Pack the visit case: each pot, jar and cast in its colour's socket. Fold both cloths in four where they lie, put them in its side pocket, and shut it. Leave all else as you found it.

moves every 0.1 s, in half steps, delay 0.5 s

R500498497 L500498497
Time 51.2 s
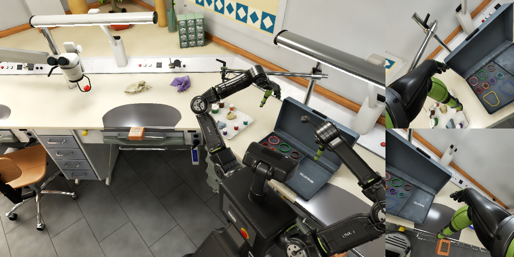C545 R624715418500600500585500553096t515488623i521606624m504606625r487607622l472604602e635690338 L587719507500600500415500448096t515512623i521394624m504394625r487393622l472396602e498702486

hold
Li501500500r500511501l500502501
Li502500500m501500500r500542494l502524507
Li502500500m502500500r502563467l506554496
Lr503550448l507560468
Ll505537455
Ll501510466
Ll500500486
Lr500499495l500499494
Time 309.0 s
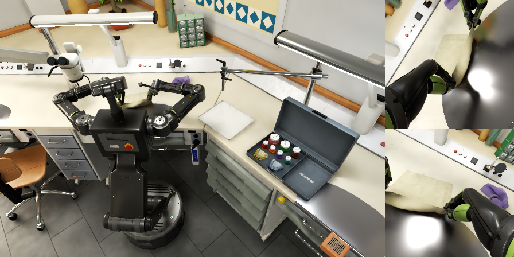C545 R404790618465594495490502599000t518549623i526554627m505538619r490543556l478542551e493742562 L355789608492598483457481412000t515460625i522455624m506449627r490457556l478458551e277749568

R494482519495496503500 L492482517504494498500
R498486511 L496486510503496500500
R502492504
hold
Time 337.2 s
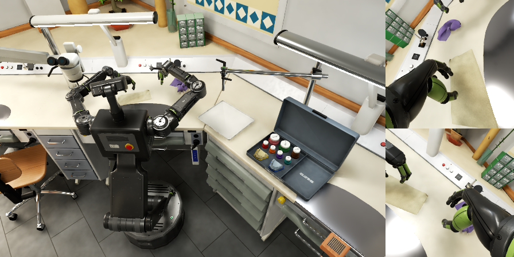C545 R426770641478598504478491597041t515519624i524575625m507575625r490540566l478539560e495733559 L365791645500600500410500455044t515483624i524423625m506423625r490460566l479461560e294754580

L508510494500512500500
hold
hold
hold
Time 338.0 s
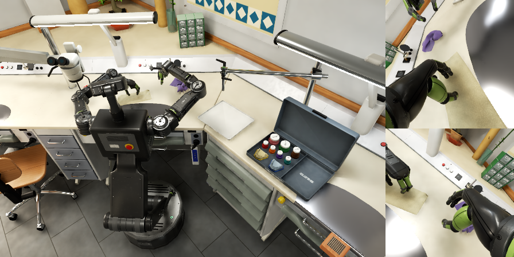C545 R426770640478598504478491597041t515519624i524575625m507575625r490540566l478539560e495733559 L369798643501600500402501479046t515484624i524422625m506422625r490460566l479461560e299759582

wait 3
L499506499
L499514499
L500518497
L501516499
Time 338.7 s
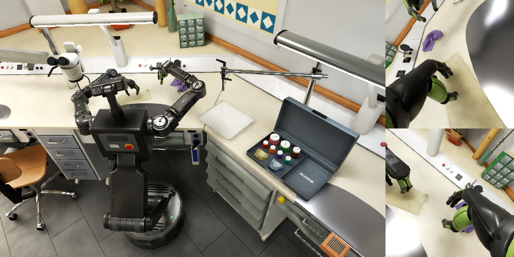C545 R426770640478598504478491597041t515519624i524575625m507575625r490540566l478539560e495733559 L369798643501600500402501479046t515484624i524422625m506422625r490460566l479461560e298759582

L500514497
L500510497
L500506497
L500506497
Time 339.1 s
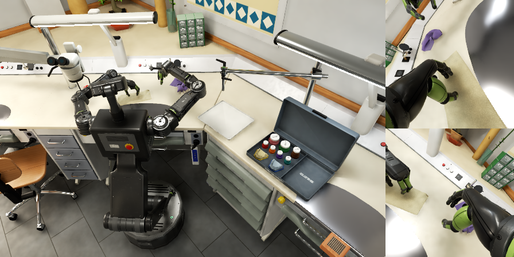C545 R426770640478598504478491597041t515519624i524575625m507575625r490540566l478539560e495733559 L369801643501600500402501479046t515484624i524422625m506422625r490460566l479461560e298760582

hold
hold
hold
L500502500
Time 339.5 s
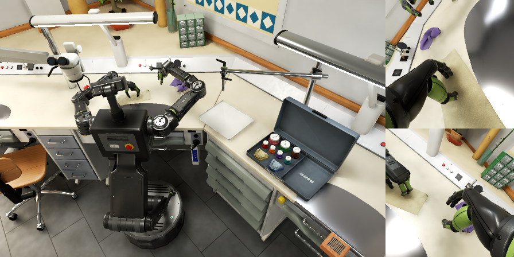C545 R426770640478598504478491597041t515519624i524575625m507575625r490540566l478539560e495733559 L369803643501600500402501479046t515484624i524422625m506422625r490460566l479461560e298762581

L500504500
L500504497
hold
L500498497
hold
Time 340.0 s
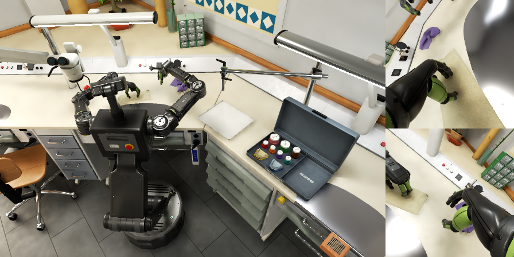C545 R426770640478598504478491597041t515519624i524575625m507575625r490540566l478539560e495733559 L369804643501600500402501479046t515484624i524422625m506422625r490460566l479461560e298762581

hold
L500500497
L500504497
L500504497
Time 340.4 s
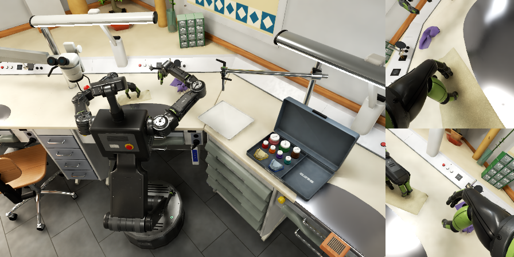C545 R426770640478598504478491597041t515519624i524575625m507575625r490540566l478539560e495733559 L369805643501600500402501479047t514484624i524422625m506423625r490460566l479461560e298762581

Lt501500500
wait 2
L500502497t501497500i500501500m500501500
L500500497t501489499i499505500m500505499r500500498l500500498
Lt502478496i499511499m500510498r500500497
Lt503468490i498517496m500516495r500500497l500500497
Lt503473491i499516496m500515496r500500497
Lt501489496i500509498m500509498r500500497l501499498
Lt499504503i500502501m500502501r500500497l501499498
Lt499506504i500501501m500499502l500500498
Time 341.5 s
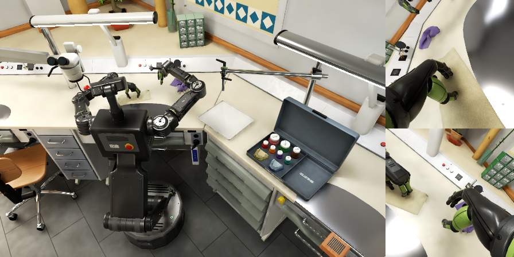C545 R426770640478598504478491597041t515519624i524575625m507575625r490540566l478539560e495733559 L369805643501600500402501479037t515478624i523425625m506426625r490460565l479461558e299763581

Lt499509504i500498501m500497502r500499500l501500500
Lt499513505i501494502m500494503r500500503l501501502
Lt499515504i501492502m500493503r500500504l501502503
Lt499512503r500501503l500501503
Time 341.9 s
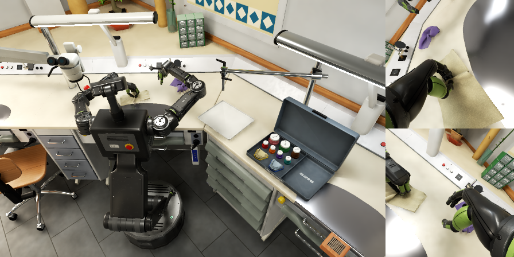C545 R426770640478598504478491597041t515519624i524575625m507575625r490540566l478539560e495733559 L369806643501600500402501479000t517453617i523440623m506441621r490460561l479460556e299763581

Lt499508501i501495501m500497501r500500502
Lt499506500m500498500r500500502
Li500499500m500498500l500500501
Lt500500501m501500500
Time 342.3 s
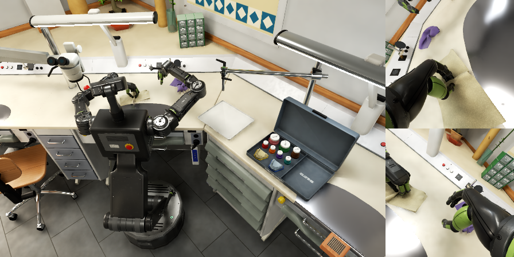C545 R426770640478598504478491597041t515519624i524575625m507575625r490540566l478539560e495733559 L369806643501600500402501479013t516465623i523437624m506436624r490460562l480461556e299763581

Lt501491499i500503499m500504499r499499500l500499500
Lt502482496i499508498m500508497r500499498l500499498
Lt502475492i499512497m499512496r500500497
Lt502479492i499510497m499510496r500500497l501500497
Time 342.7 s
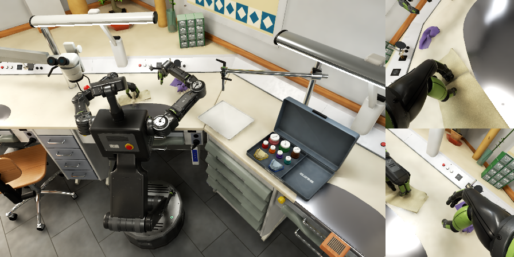C545 R426770640478598504478491597041t515519624i524575625m507575625r490540566l478539560e495733559 L369805643501600500402501479028t515475624i524432625m506433625r491460565l479461558e299763581

Lt501488495i499507498m500506498r500500497l501499498
Li499506499m500505499r500500497l501499498
Li499506499r500500497l500500498
Lt501488495i499508498m499508498r500500497l500500498
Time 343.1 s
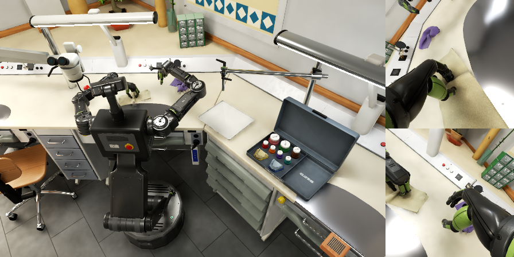C545 R426770640478598504478491597041t515519624i524575625m507575625r490540566l478539560e495733559 L369806643501600500402501479010t516463622i523437624m506438623r490460564l479461558e299763581

Lt502487495i499509497m499508497l500500498
Lt502484493i499510496m500510496r500499498l500499498
Lt503480490i498513495m500512495
Lt503479489m500513494r499499498l500499499
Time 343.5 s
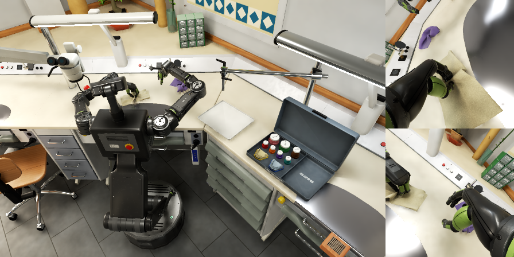C545 R426770640478598504478491597041t515519624i524575625m507575625r490540566l478539560e495733559 L369806643501600500402501479000t516455620i523442623m506443622r490460561l479460555e299763581

Lt503478489i497514495r499499499l500499499
Lt503477488i498515494m498513493
Lt503476487m497514493r500498499
Li497516494
